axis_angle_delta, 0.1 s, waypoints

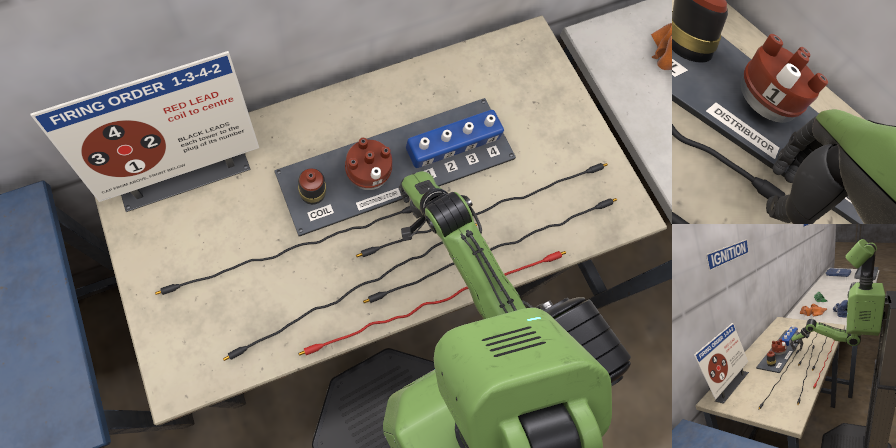R 455 -223 34, -3 -5 -100, 99 -15 -2, 23, tips 15 28 124, 23 65 125, 6 66 125, -10 40 66. Base. Camera 140 136 1242, 28 -15 -95, -47 -88 0

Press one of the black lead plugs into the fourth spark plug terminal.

position: -0.5 0.1 -1.4; rotation: 0.32 -0.77 -0.56 0.1; gripper: 2.3; thumb: 0.0 0.0 -0.1; index: 0.0 0.0 0.0; middle: 0.0 0.0 0.0; ring: 0.0 0.0 0.0
base: 0.0 0.0 0.0
